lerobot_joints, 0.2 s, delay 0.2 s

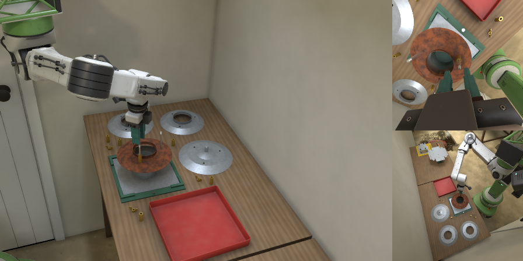R joints 93 107 -114 128 -90 61 -90, 578 -185 211, 0 1 -100, -85 -53 0, 27. Torso joints 557. Base. Camera 4 -1142 1044, 54 61 -58, 78 -63 6
{"j1.pos": 92.8, "j2.pos": 106.5, "j3.pos": -113.8, "j4.pos": 127.9, "j5.pos": -90.5, "j6.pos": 61.2, "j7.pos": -90.4, "grip.pos": 29, "t1.pos": 557.0, "forward.pos": 0.0, "left.pos": 0.0, "turn_left.pos": 0.0}

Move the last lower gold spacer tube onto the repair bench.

{"j1.pos": 90.7, "j2.pos": 100.8, "j3.pos": -120.3, "j4.pos": 124.2, "j5.pos": -98.2, "j6.pos": 59.0, "j7.pos": -89.2, "grip.pos": 29, "t1.pos": 557.0, "forward.pos": 0.1, "left.pos": 0.0, "turn_left.pos": 0.0}
